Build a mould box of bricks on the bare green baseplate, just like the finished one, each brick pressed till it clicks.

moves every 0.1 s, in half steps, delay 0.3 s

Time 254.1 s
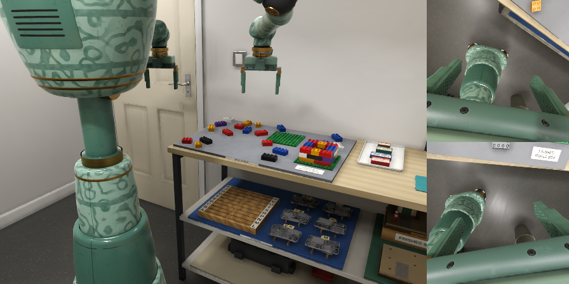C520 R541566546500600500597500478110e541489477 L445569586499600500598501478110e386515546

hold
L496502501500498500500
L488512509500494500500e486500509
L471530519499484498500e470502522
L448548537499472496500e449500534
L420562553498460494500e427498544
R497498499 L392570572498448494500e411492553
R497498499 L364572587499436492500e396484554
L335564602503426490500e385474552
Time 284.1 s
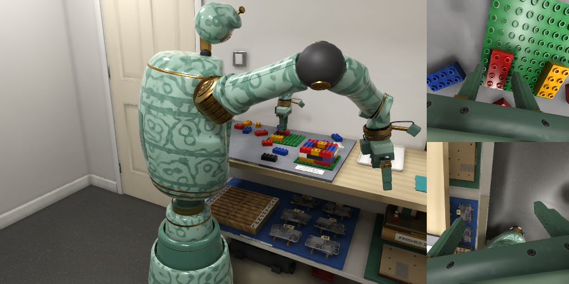C520 R618610461526597505481510402110e552525418 L589636654500600499452500412045e516586652

L405490601498428501500
L405496601500430500500
L407504601501430502500
L411510599501430502500
L423516586500432500500
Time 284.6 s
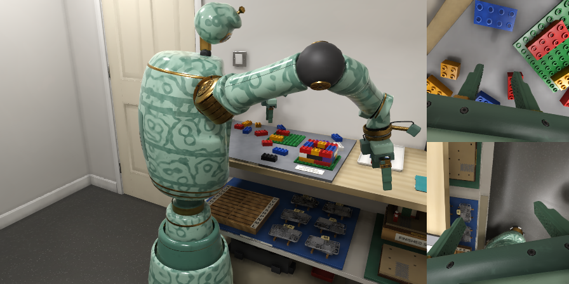C520 R618610461526597505481510402110e552525418 L571630674500600499513499401045e499577662

L438520568500436500500
L458522543501450502500
L479520523501468502500
L492514507500486500500
hold
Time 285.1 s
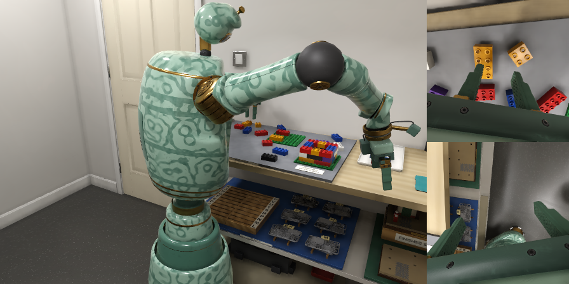C520 R618610461526597505481510402110e552525418 L550633697500600500568500427045e485569666

hold
hold
hold
hold
hold
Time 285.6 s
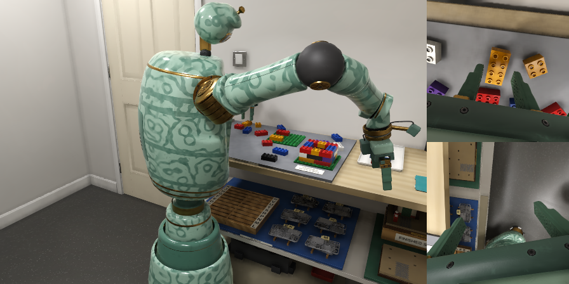C520 R618610461526597505481510402110e552525418 L547636701500600500578500438045e484570666

hold
L499514498
L497528497500498500500
L497530497
L498522501
L498512501
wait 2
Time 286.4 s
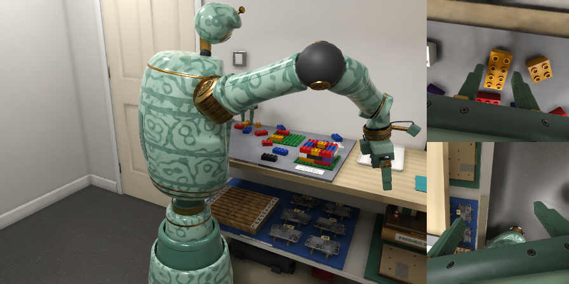C520 R618610461526597505481510402110e552525418 L546641700500600500579500438045e484571666

hold
L500500500500500500460
L500500500500500500460
L500498500500500500463
hold
L499484498
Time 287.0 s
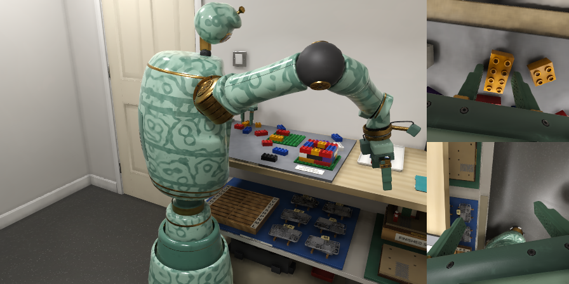C520 R618610461526597505481510402110e552525418 L546642700500600500579500438037e485572665

L499460498500502500500
L512448487500518500500
L534454466500544500500
L560466443500562500500
L580474423500566500500
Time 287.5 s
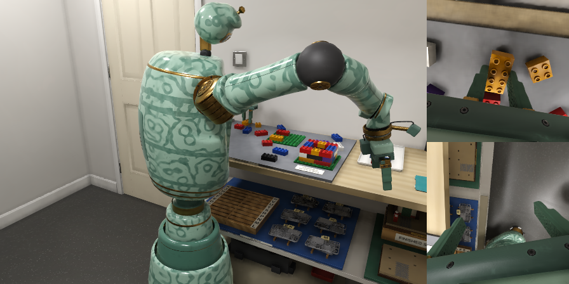C520 R618610461526597505481510402110e552525418 L546639700500600500579500438030e484570666

L592480410500562500500
L595484407500556500500
L598488408500554500500
L597494406499552498500
L597498406499552498500
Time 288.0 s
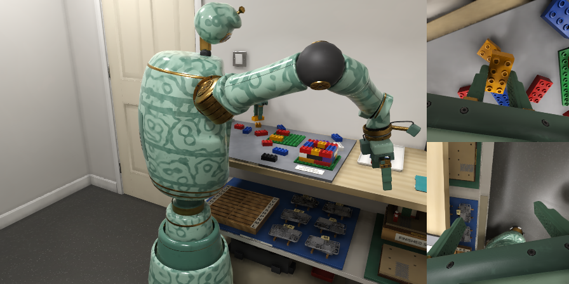C520 R618610461526597504481510402110e552525418 L563630684500600500540500408030e493574664

L595502407501554497500
L592506410501556497500
L584512417502560499500
L567518434500556500500
L544524458499544498500
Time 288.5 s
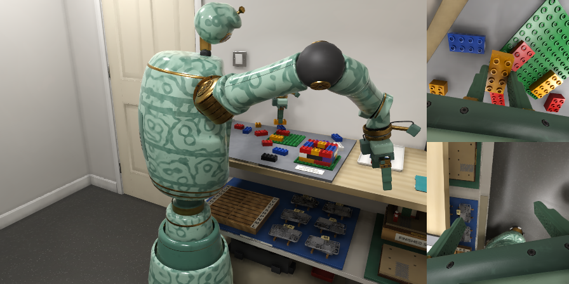C520 R618610461526597504481510402110e552525418 L588629660500600500492500400030e517581654

L523530481501528497500
L508534493
L500528500
hold
L498502501
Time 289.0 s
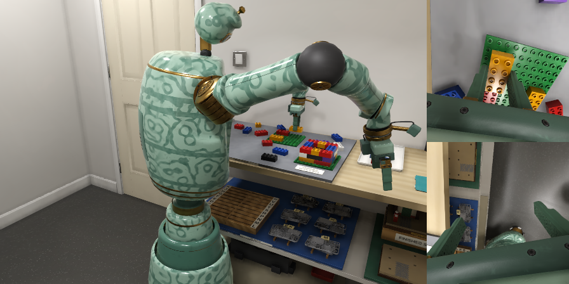C520 R618610461526597505481510402110e552525418 L604634645500600500451500413030e532584641

hold
hold
L495508504
L491514505499500503500
L490512502
L494504496
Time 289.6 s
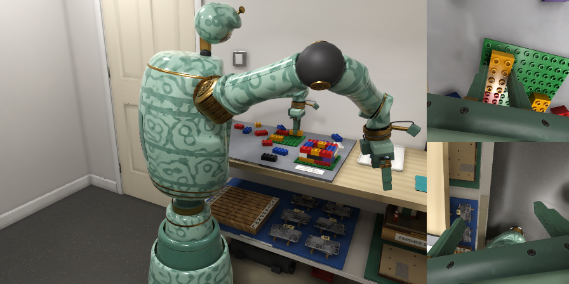C520 R618610461526597505481510402110e552525418 L604638645500600500450500413030e532586640

L498500501
L502502506
L501508504
L500516500
L499524498
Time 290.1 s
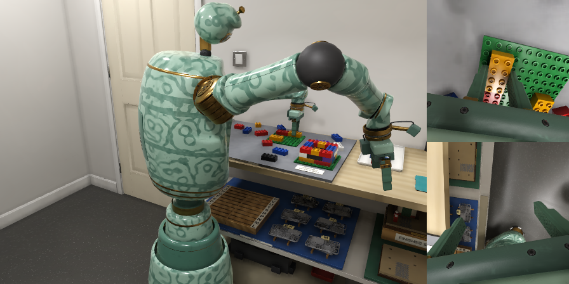C520 R618610461526597505481510402110e552525418 L602640645499600500450499413030e531586640

L499532498
L499532498
hold
hold
L499514498500500500500
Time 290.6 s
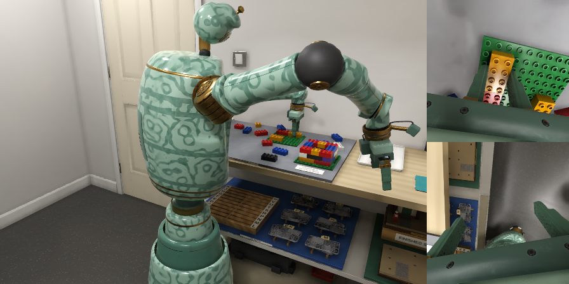C520 R618610460526597505481510402110e552525418 L603641646499600501450500413031e531587640

L500502500
L500500500
L499500498500500500515
hold
hold
hold
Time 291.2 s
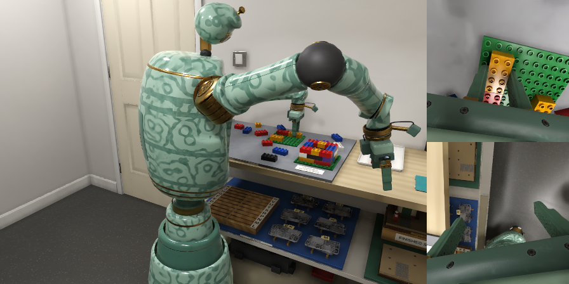C520 R618610461526597504481510402110e552526418 L603641646499600501450500413030e531587640

L498494501
L498476501
L493454503500496500500
L469450507500474500500
L438458517500452500500
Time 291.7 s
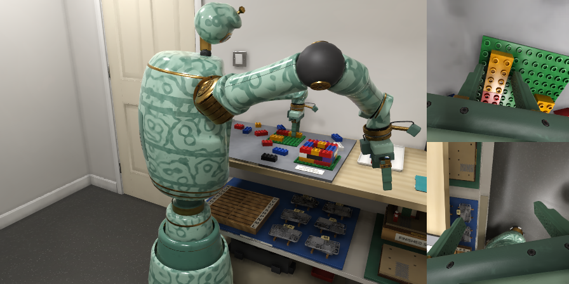C520 R618610461526597505481510402110e552525418 L603640646499600500450500413045e531587640

L407474526498444501500
L388484531498444501500
L380496532498446501500
L383506531498448501500
L399516527499450503500
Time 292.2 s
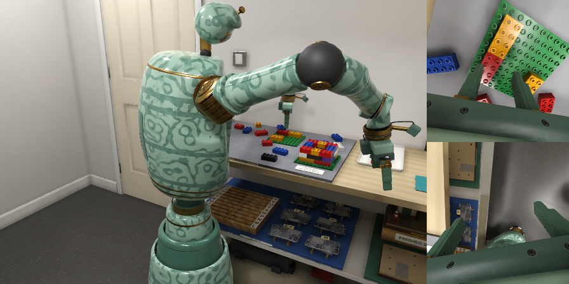C520 R618610461526597505481510402110e552525418 L589630650500600501480501402045e520584651

L419524522497454503500
L447526513498464501500
L470524507498476501500
L488514502
hold
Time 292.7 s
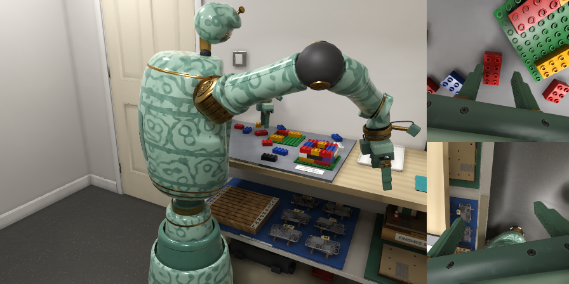C520 R618610461526597505481510402110e552525418 L564634657500600500524500403045e493576663

L498500501500500500500
hold
hold
L500514500500498500500
L500528500500496500500
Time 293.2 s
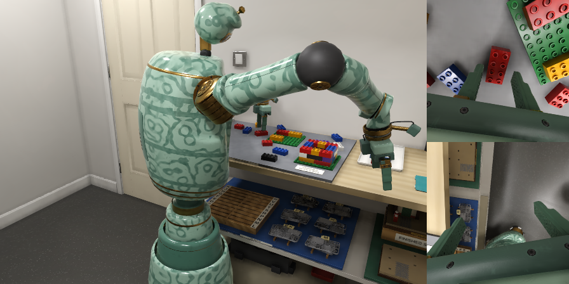C520 R618610461526597505481510402110e552525418 L561636658500600500531500405045e489575664

L500530500
L499522503
L500512500
hold
hold
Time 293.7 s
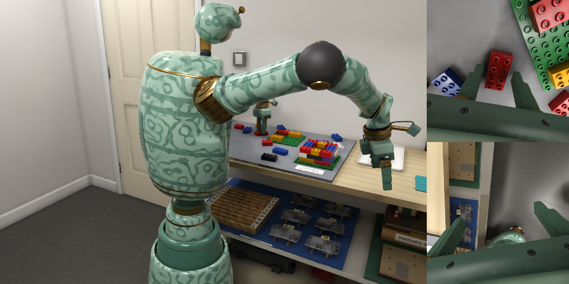C520 R618610461526597505481510402110e552525418 L561641658500600500533500405045e490577664

hold
L498500501500500500460
L498500501500500500460
L498500501500500500463
hold
L501488497500504500500
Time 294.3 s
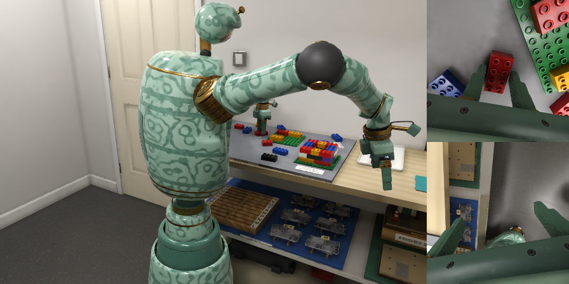C520 R618610461526597505481510402110e552525418 L561642658500600500533500405031e490578663

L505470492500512500500
L526456471500530500500
L554450439500550500500
L577456416502560499500
L588468405502558499500
L588480403500556500500e604536448
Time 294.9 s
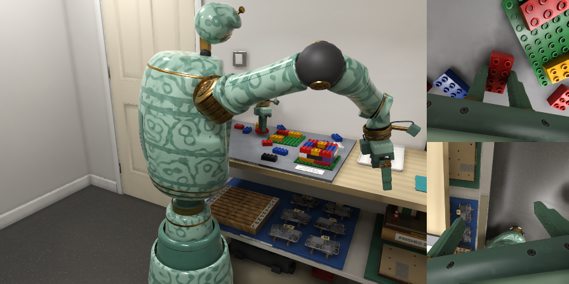C520 R618610461526597505481510402110e552525418 L563637655500600500523500403030e492577663

L583492409500556500500
L568508424499552498500
L547522448499544498500
L524532472499530498500
L509536490
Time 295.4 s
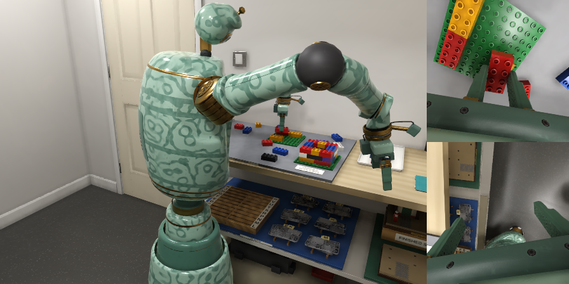C520 R618610461526597504481509402110e552526418 L585630632499600500471500404030e517585652

L502530499
L498514501
hold
hold
hold
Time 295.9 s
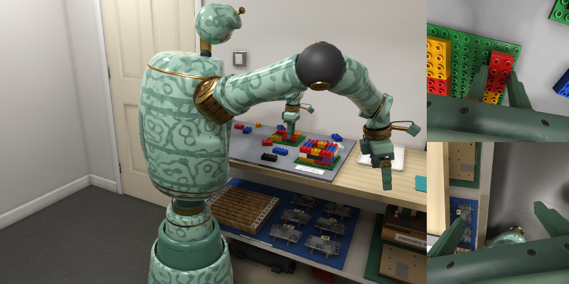C520 R618610461526597505481510402110e552526418 L592638624500600500450500413030e523591645

hold
hold
L498498501
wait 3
L496508501
L493514505500502500500
L496512506
L500504504
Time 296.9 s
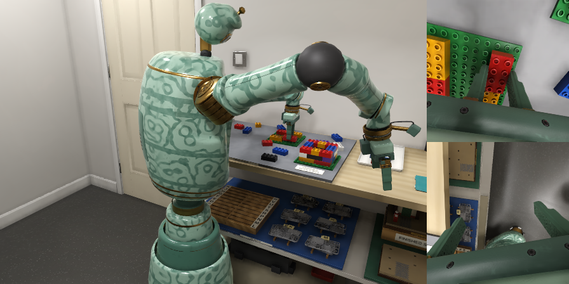C520 R618610461526597505481510402110e552526418 L592638625500600500450500413030e523591645

L498500501
L496502495
L496508495
L497516499
L500524500
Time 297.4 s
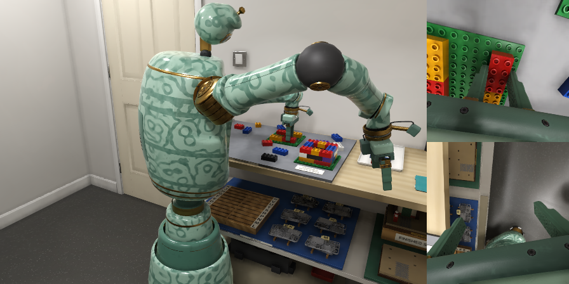C520 R618610461526597505481510402110e552526418 L591640625500600500449500414030e522592645

L500532500
L500532500
hold
hold
L498514501
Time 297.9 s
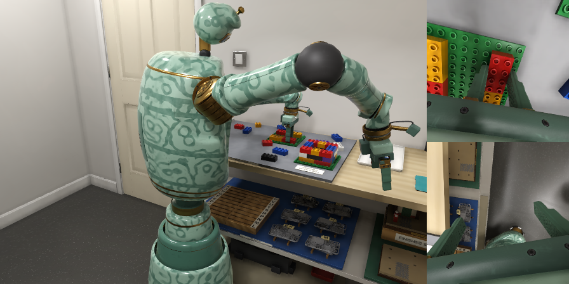C520 R618610460526597505481510402110e552526418 L591641625500600500449500414030e522592645

L498502501500500500500
L498500501
L498500501500500500515
hold
hold
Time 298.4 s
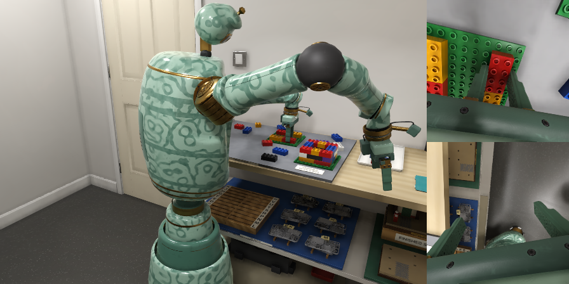C520 R618610461526597504481510402110e552526418 L591641625500600500449500414030e521592645

hold
L499494498
L499474496
L494452489500502500500
L475448456500508500500
L457458418500514500500
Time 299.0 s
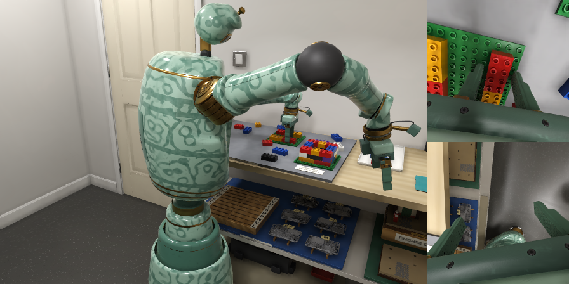C520 R618610461526597505481510402110e552526418 L591640625500600500450500414045e521592645

L444478397501514502500e503500497
L443494393501512502500
L448510402499512503500
L457520420498512501500
L471526445498508501500
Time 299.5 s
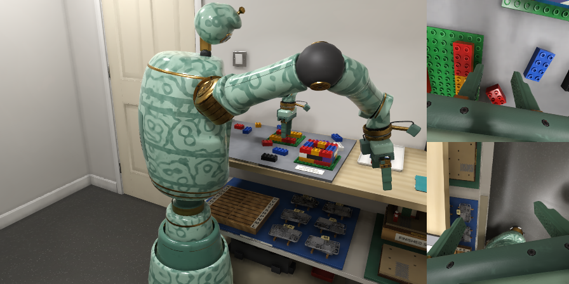C520 R618610461526597505481510402110e552526418 L582630608501600500442501418045e522588647

L484526468498506501500
L493518486
hold
hold
hold
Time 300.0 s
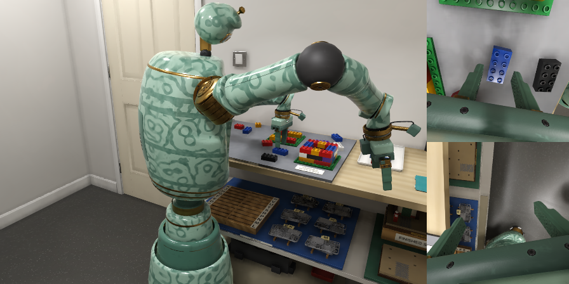C520 R618610461526597505481510402110e552526418 L574636593500600500436500423045e524592643

L501514502
L501528502
L501530502
L500522500500498500500e492520490
L498512501
L498504501
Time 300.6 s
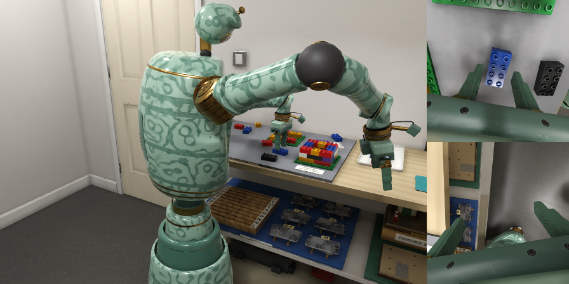C520 R618610461526597505481510402110e552526418 L574639593500600500436500423045e522595642

hold
hold
L499500498500500500460
L499500498500500500460
L500498500500500500469
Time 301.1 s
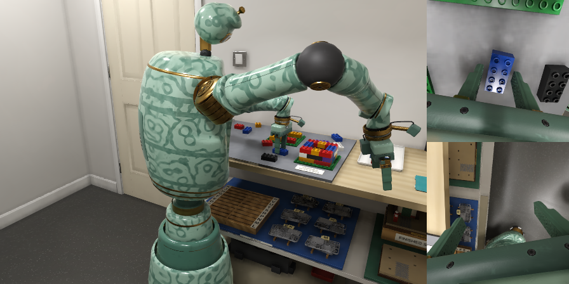C520 R618610461526597505481510402110e552526418 L574642593500600500437500423045e521597641

hold
L501492502500504500500
L501478504502512499500
L508466516502530499500
L523462538502554499500
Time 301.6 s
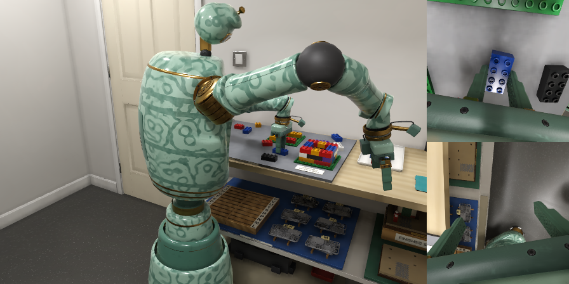C520 R618610461526597505481510402110e552526418 L574642593500600500436500423030e521597641

L540462562502570499500
L555464584502576499500e502492506
L562470597502578499500
L563480600504576499500
L562486597504574499500
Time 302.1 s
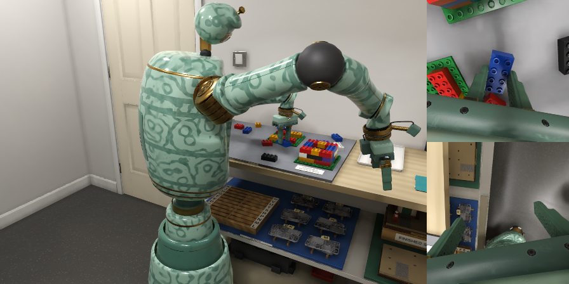C520 R618610461526597505481510402110e552526418 L581634602500600501410501456030e523593643

L556494588504572499500
L547502574503568497500
L536510557505562496500
L523516538504550499500
L512518521504530499500
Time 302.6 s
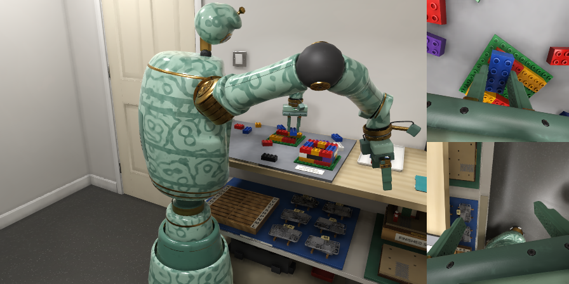C520 R618610461526597505481510402110e552526418 L596630627500600501402500521030e527592641

L505514509502514499500
hold
hold
hold
hold
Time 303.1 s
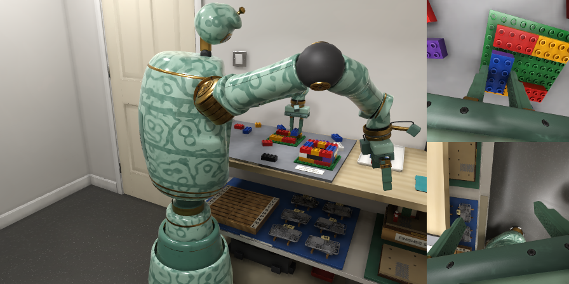C520 R618610461526597505481510402110e552526418 L600634634501600503413500550030e529594637

L499510498
L499520498501500502500e501514487
L499516496
L495508493
L496502495498500501500
L497504499494500502500
hold
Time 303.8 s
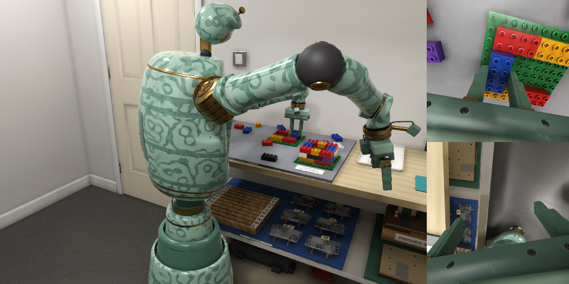C520 R618610461526597505481510402110e552526418 L600636633500600503414499550030e529596636

hold
hold
hold
L499506498500502500500
L499512498
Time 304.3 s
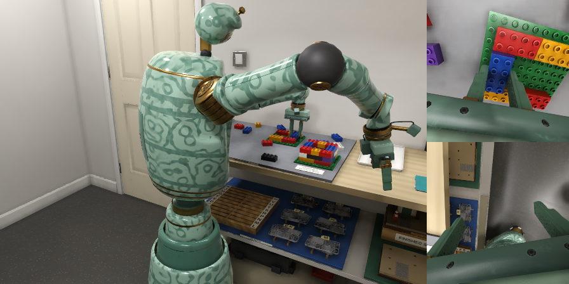C520 R618610461526597505481510402110e552526418 L600637633499600501414499550030e529596635

L499514498
L500510500
L498506501
L494502502
L498502501
L504504499501500502500
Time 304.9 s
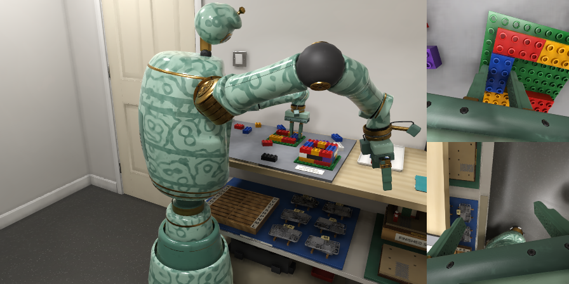C520 R618610461526597505481510402110e552526418 L600640633499600501414499551030e529597635

L503508497
L499516498
L498524501
L498532501498500501500
L498530501
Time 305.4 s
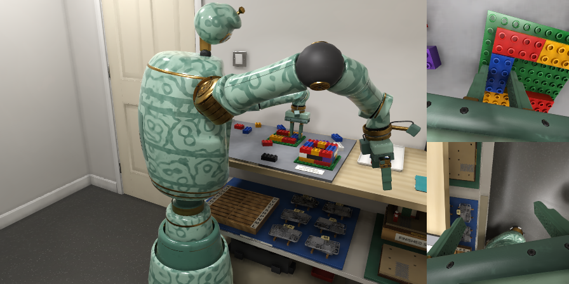C520 R618610461526597505481510402110e552526418 L600640633499600501414498551030e530597634

hold
hold
L497514499500500500500
L497504499
L499500498
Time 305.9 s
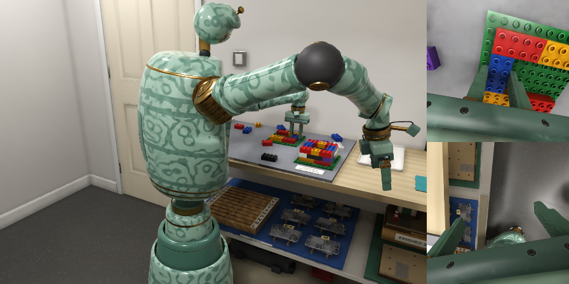C520 R618610460526597505481510402110e552526418 L600641633499600501414499551030e530597634

L499500498500500500515
hold
hold
hold
L498494501
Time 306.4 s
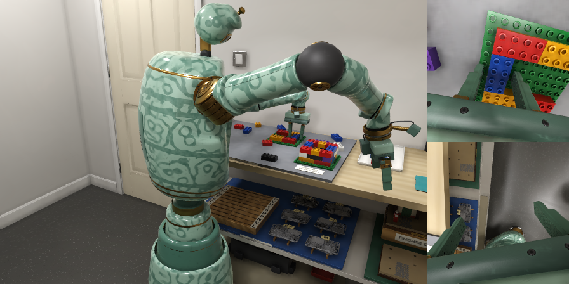C520 R618610461526597505481510402110e552526418 L600641633499600501414499551045e529597634

L495474504
L486452509
L454448530500496500500
L416460555500494500500
L392476570498492501500
L387488574498494501500
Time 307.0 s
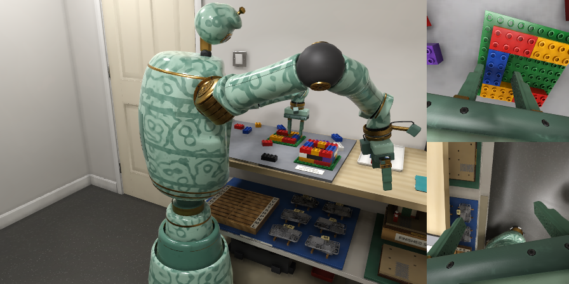C520 R618610461526597505481510402110e552526418 L598635634500600501414499551045e529596636

L388496572498494501500e387484557
L388500572e383480548
L388506572499496503500e383472541
L390510571499494503500e387464534
L404514563498494501500e400462523
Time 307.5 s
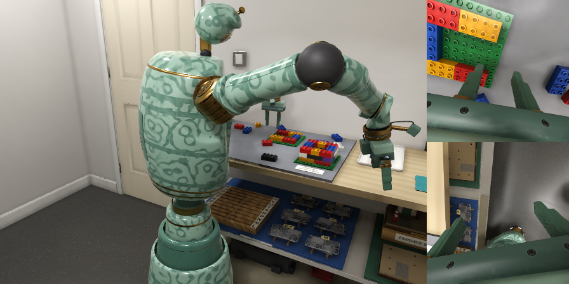C520 R618610461526597505481510402110e552526418 L571630652501600500411500546045e504592654

L420518553500496500500e419470511
L444522538501496502500e444492499
L465522521
L485516510500498500500
hold
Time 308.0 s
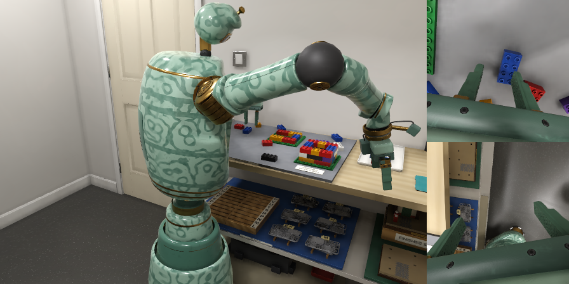C520 R618610461526597505481510402110e552526418 L547634668500600500409500542045e477584662

L498500501
hold
L500502500
L500514500
L500526500
L500528500
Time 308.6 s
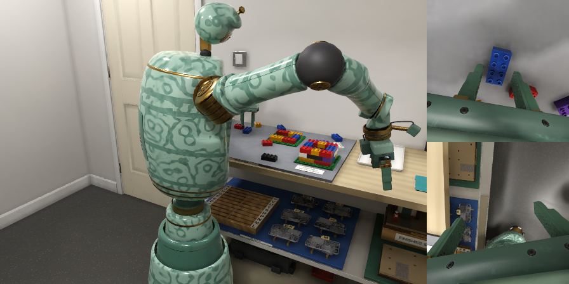C520 R618610461526597505481510402110e552526418 L544636670500600500409500541045e472585661

L500522500
L499514498
hold
hold
hold
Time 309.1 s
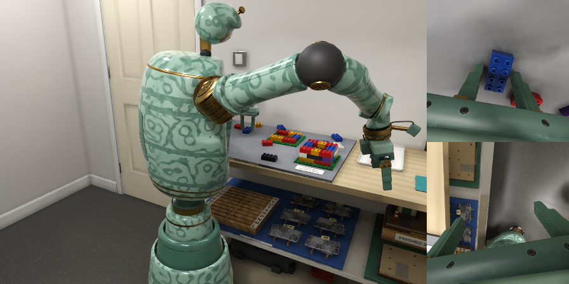C520 R618610461526597505481510402110e552525418 L544642670500600500409500541045e473589659

L498498501500500500460
L498498501500500500460
L500500500500500500460
L500500500500500500490
L507486495500502500490
L517464487502504499490
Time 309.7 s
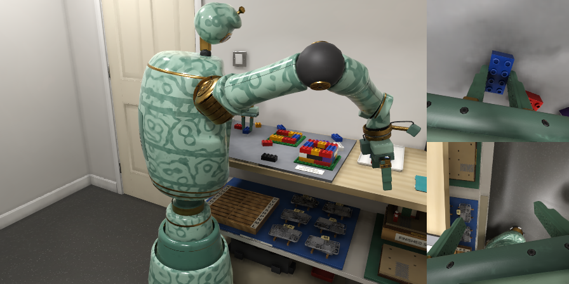C520 R618610461526597505481510402110e552525418 L544642670500600500409500541030e472589659

L544450469502506499500
L576450446502506499500e578500503
L600460431502508499500e604524487
L611472425501508497500e616532474
L604482429501508497500e609528466
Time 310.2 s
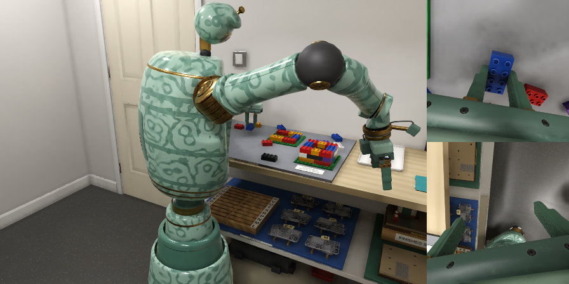C520 R618610461526597504481510402110e552525418 L551635665500600501410500544030e476586661

L588494439503508497500
L564508455
L539520473501504497500
L519522487
hold
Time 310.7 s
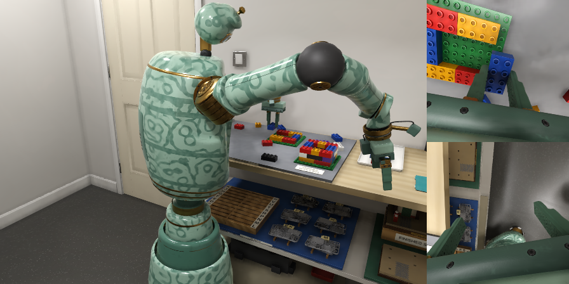C520 R618610461526597504481510402110e552526418 L576631648501600503413499550030e504592654

hold
hold
L501508502
L501516502
L499514496
